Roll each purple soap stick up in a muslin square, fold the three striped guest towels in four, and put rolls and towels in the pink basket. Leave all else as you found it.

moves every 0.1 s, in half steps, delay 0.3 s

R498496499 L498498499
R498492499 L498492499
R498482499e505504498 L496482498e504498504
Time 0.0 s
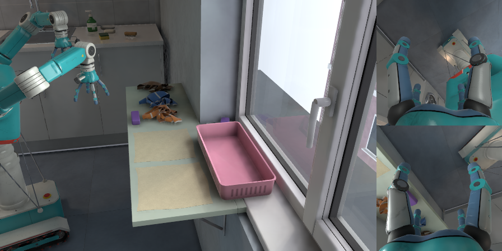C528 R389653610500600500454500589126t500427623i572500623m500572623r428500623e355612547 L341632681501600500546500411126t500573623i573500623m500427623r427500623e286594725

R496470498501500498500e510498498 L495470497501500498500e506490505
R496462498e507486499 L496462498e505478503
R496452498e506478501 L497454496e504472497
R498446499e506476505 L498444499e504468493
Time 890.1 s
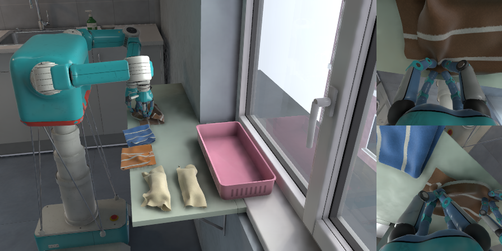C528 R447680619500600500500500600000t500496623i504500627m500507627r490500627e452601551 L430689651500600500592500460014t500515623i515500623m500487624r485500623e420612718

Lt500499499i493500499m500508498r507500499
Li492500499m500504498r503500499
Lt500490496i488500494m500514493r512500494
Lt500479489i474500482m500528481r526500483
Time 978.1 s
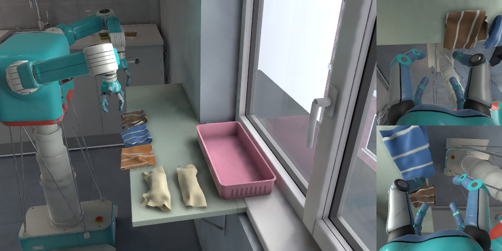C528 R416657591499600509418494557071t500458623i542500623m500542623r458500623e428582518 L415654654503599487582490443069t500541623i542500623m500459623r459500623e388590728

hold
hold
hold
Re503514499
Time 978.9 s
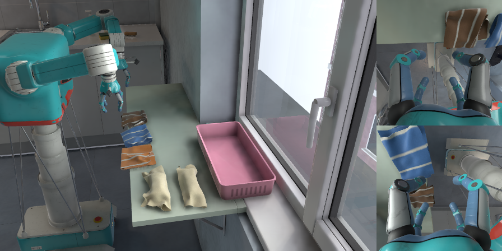C528 R416657591499600508418494557071t500458623i542500623m500542623r458500623e428585518 L415655654503599487582490443069t500541623i542500623m500459623r459500623e387590728

R492506521500500487500 L501500521496482503500
R490510529500500482500 L501502530496476504500
R488512532499502479500 L500502536496472504500
R488514532499502479500 L500504536496470504500
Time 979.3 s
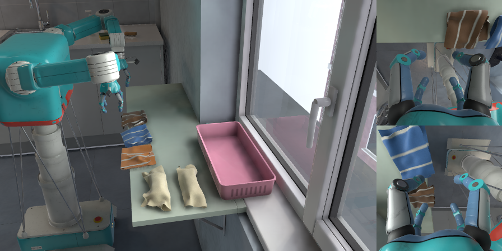C528 R416658593502600508418497558081t500452623i547500623m500547623r453500623e430588521 L416655656502599486585491448069t500541623i542500623m500459623r459500623e385591730

R490512533499500479500 L499504533494470504500
R490514533497500479500 L500504531496470504500
R489514535499502479500 L501504530496470504500
R492514534499502479500 L500506527496468504500
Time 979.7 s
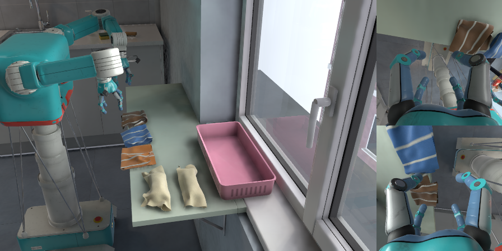C528 R414661600517598507419510558084t500451623i549500623m500549623r451500623e431588533 L416656664502598483594492467069t500541623i542500623m500459623r459500623e378591735

R493516532501500480500 L500508522495470506500
R496518531501500485500 L500510518495472506500
R498518530502500487500 L499512515495470506500
R497518532502500487500 L496512512494470508500
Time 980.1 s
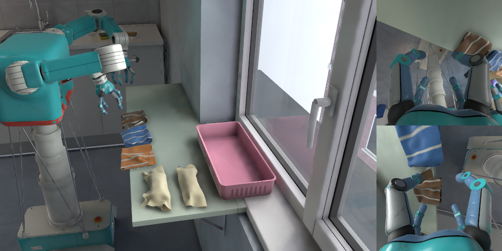C528 R413665608533594506422523559084t500451623i549500623m500549623r451500623e430590548 L416658670503598480599495491069t500541623i542500623m500459623r459500623e373592739

R497518532502500487500 L497512510494470508500
R497518532502500487500 L498514508494470508500
R498520530504500488500 L497514505495472506500
R500520531504500488500 L496514507495472506500e492498503
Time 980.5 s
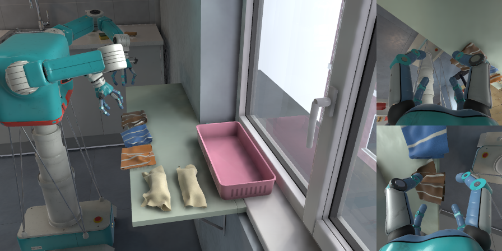C528 R412669615542591507425530559084t500451623i549500623m500549623r451500623e429593558 L416661673503597475599501514069t500541623i542500623m500459623r459500623e370594741

R500520531502498487500 L496514507492470507500e488500505
R498520530502498487500 L499514506492470507500
R497518532502500487500 L497514505494472508500
R500520531502500487500 L497514505494472508500
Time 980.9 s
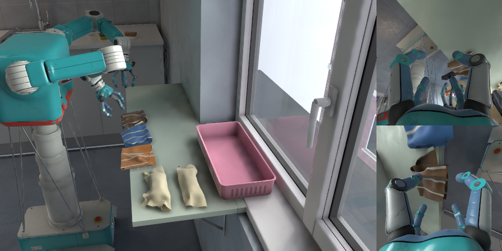C528 R413674622550586508428536560084t500451623i549500623m500549623r451500623e426597567 L416665675504596471593507536069t500541623i542500623m500459623r459500623e367594742

R499518529504500488500 L497512505495474506500
R498512521502500492500 L497508505497480505500
R498506513501500494500 L498504504498488504500
hold
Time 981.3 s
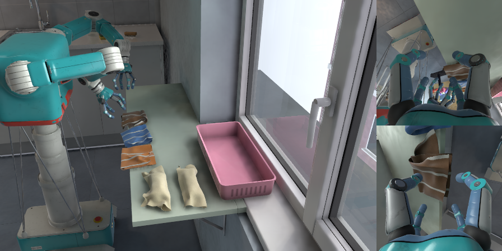C528 R413679629558581510432542560084t500451623i549500623m500549623r451500623e422601575 L416669676505594467582515555069t500541623i542500623m500459623r459500623e365596743

L498498499500498500500
hold
hold
hold
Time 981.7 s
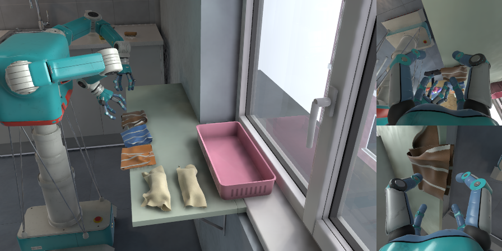C528 R413681631561579510433544560084t500451623i549500623m500549623r451500623e420603577 L416670677505594466577517561069t500541623i542500623m500459623r459500623e365596743

hold
R498498499
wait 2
R500504500
R500510500
R503516499
R504520500
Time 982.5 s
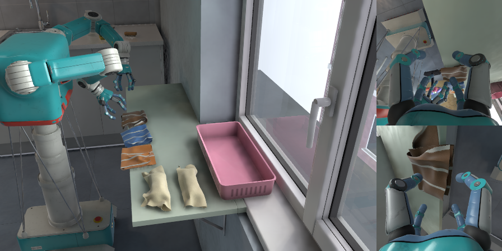C528 R413681631561579510433544560084t500451623i549500623m500549623r451500623e420603577 L416670677506594466577517561069t500541623i542500623m500459623r459500623e365596743

R504522500
R505522498
R507518499
R509514500
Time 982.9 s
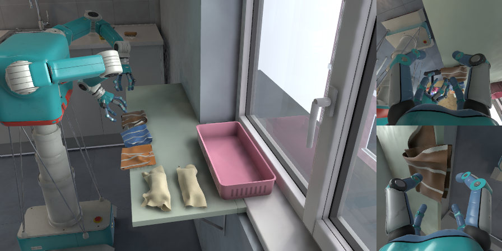C528 R414685631561579510433544560084t500451623i549500623m500549623r451500623e420606577 L416670677506594466577517561069t500541623i542500623m500459623r459500623e365596743

R513508500
R519504503
R521500504
R523498503
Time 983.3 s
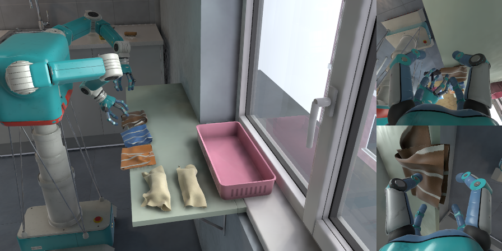C528 R416689631561579510433544560084t500451623i549500623m500549623r451500623e420608577 L416670677506594466577517561069t500541623i542500623m500459623r459500623e365596743

R523496503
R522496504
R518496504
R512498504
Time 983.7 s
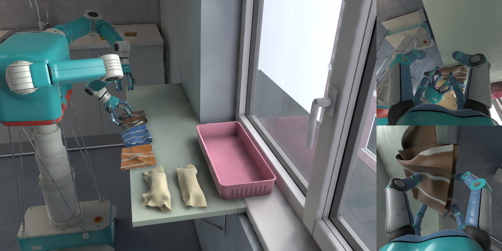C528 R421690632561579510433544560084t500451623i549500623m500549623r451500623e421608575 L416670677506594466577517561069t500541623i542500623m500459623r459500623e365596743

R504498500
hold
hold
hold
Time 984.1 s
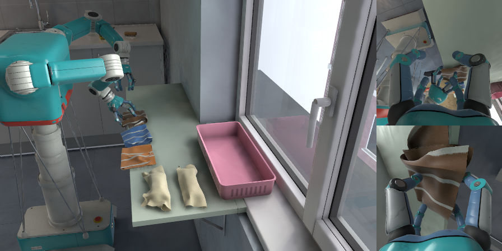C528 R425690633561579510433544560084t500451623i549500623m500549623r451500623e422608574 L416670677506594466577517561069t500541623i542500623m500459623r459500623e365596743

R496496500t500505500i495500500m500495500r505500500
R494494499
R494492499t500505500i495500500r505500500
R494494499t500505500i495500500m500495500r505500500
R494494499t500505500i495500500m500495500r505500500
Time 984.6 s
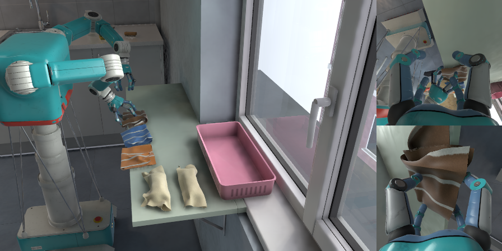C528 R424690633561579510433544560081t500453623i547500623m500547623r453500623e422608574 L416670677506594466577517561069t500541623i542500623m500459623r459500623e365596743

Rt500505500i495500500m500495500r505500500
R496494500t500505500i495500500m500495500r505500500
R496494498t500505500i495500500m500495500r505500500
R496494498t500505500i495500500m500495500r505500500
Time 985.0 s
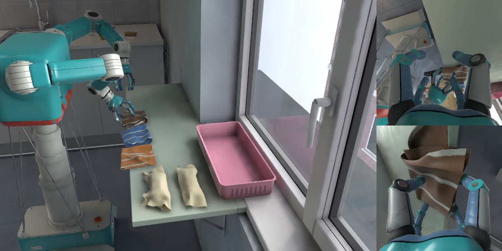C528 R423689632561579510433544560069t500459623i542500623m500542623r458500623e422607574 L416670677506594466577517561069t500541623i542500623m500459623r459500623e365596743

R496494498t500505500i495500500m500495500r505500500
R496496500t500505500i495500500m500495500r505500500
R496496500t500505500i495500500m500495500r505500500
R494494499t500505500i495500500m500494500r505500500
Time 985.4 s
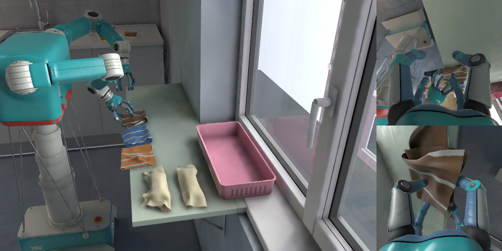C528 R423688632561579510433544560058t500465623i537500623m500537623r464500623e422607574 L416670677506594466577517561069t500541623i542500623m500459623r459500623e365596743

Rt500505500i495500500m500494500r505500500
R496494498t500505500i495500500m500494500r505500500e499492502
R496494500t500505500i495500500m500494500r505500500
R494494499t500505500i495500500m500494500r505500500
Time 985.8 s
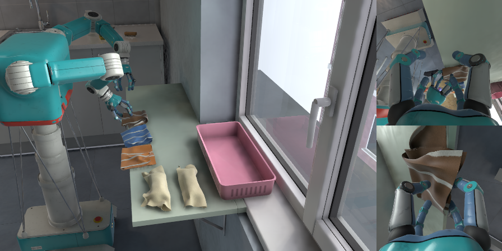C528 R422688632561579510433544560047t500471623i531500623m500531623r469500623e422607574 L416670677506594466577517561069t500541623i542500623m500459623r459500623e365596743

Rt500505500i495500500m500494500r505500500
R496494498t500505500i495500500m500494500r505500500
R496494500t500505500i495500500m500494500r505500500
Rt500505500i495500500m500494500r505500500
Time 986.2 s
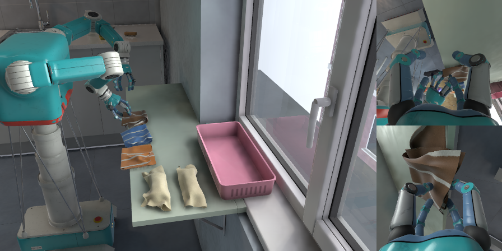C528 R421687632561579510433544560034t500477623i526500623m500525624r474500623e421606575 L416670677506594466577517561069t500541623i542500623m500459623r459500623e365596743

Rt500505500i495500500m500494500r505500500
R498498499t500505500i495500500m500494499r506500500
R498500499t500505500i495500500m500493499r506500500
Rt500505500i495500500m500494500r506500500
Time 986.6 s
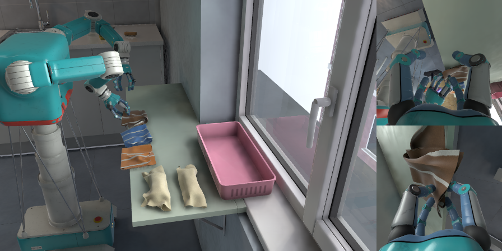C528 R421686632561579510433544560022t500483623i521500623m500518624r480500623e421605575 L416670677506594466577517561069t500541623i542500623m500459623r459500623e365596743

R498500499t500506500i495500500m500494500r506500500
Rt500507499i494500500m500493499r507500499
Rt500503498i493500499m500491498r508500498
R497498501i492500499m500492498r509500498
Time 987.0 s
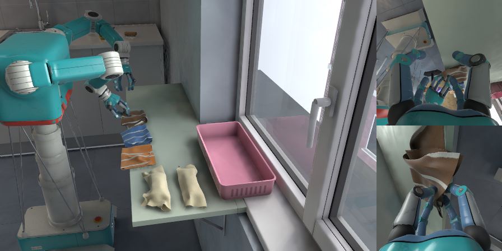C528 R421687632561579510433544560014t500486624i517500624m500514624r484500624e421606575 L416670677506594466577517561069t500541623i542500623m500459623r459500623e365596743

R497500501t500503498i491500498m500495498r505500498
Ri491500498
Rt500503499i491500498
Ri490500499
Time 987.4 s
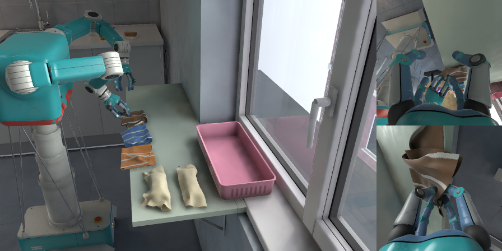C528 R420687632561579510433544560013t500486624i514500625m500513626r486500625e421606575 L416670677506594466577517561069t500541623i542500623m500459623r459500623e365596743

Rt500509496i487500493m500485493r514500494
Rt500520488i472500480m500471481r528500482
Rt500528480i462500465m500460467r539500469
Rt500530478i461500462m500461464r540500465
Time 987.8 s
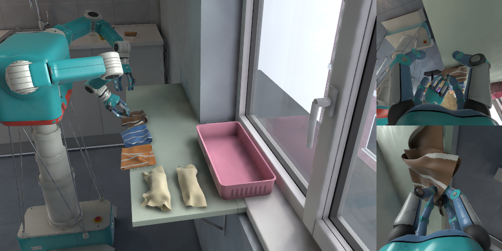C528 R420687632561579510433544560013t500486625i511500627m500513625r486500625e421606575 L416670677506594466577517561069t500541623i542500623m500459623r459500623e365596743

Ri464500465m500464466r539500466
Rr539500467
Ri465500466
hold
R498496499
R500492500
R503488499
R504482500
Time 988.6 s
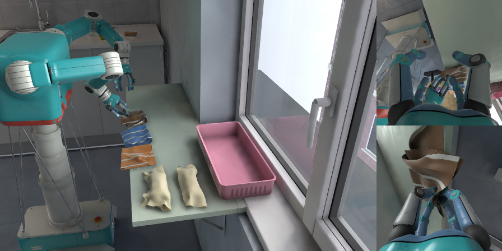C528 R420687632561579510433544560006t500487624i507500623m500507623r488500623e421606575 L416670677506594466577517561069t500541623i542500623m500459623r459500623e365596743

R506476501
R505474503
R504474502
R504474500
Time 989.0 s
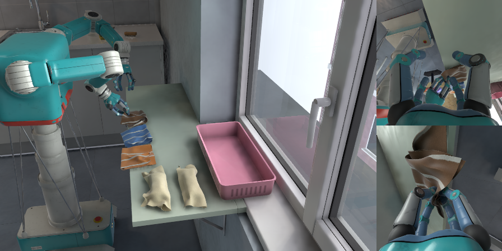C528 R421685632561579510433544560006t500487624i507500623m500507623r488500623e422603574 L416670677506594466577517561069t500541623i542500623m500459623r459500623e365596743

R506474501
R506476501
R504476500
R504480500
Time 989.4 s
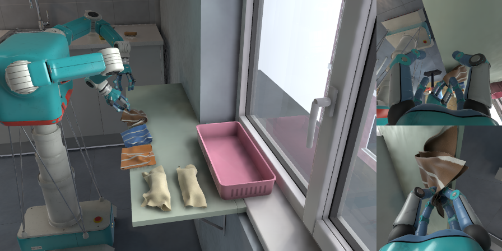C528 R423679632561579510433544560006t500487624i507500623m500507623r488500623e423600573 L416670677506594466577517561069t500541623i542500623m500459623r459500623e365596743

R502486501
R500492500
hold
hold
